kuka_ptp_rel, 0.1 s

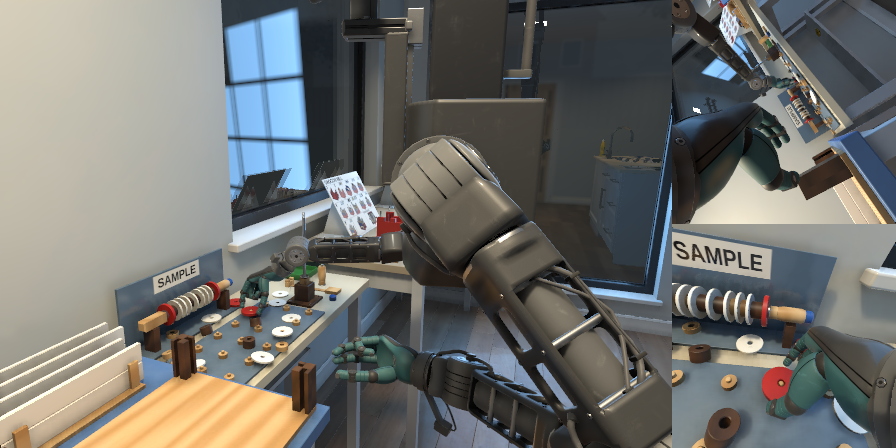R joints -9 42 0 99 33 -45 48, 521 -420 26, 21 35 -91, 86 -51 1, 39, tips 15 10 125, 15 84 126, 6 44 74, -10 40 66. L joints -44 35 -57 125 -126 -45 21, 188 42 129, 97 23 -2, -23 97 -1, 45, tips 15 -17 124, 24 -77 126, 7 -77 125, -10 -40 66. Torso joints 371. Base. Camera 90 781 557, 14 -97 -22, -99 -15 0

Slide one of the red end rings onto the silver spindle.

R: GRIP(35.8)
R: SET_thumb({thumb_x 0.0, thumb_y 3.2, thumb_z 0.0})
R: SET_index({index_x 0.0, index_y -4.2, index_z 0.0})
L: GRIP(45.2)
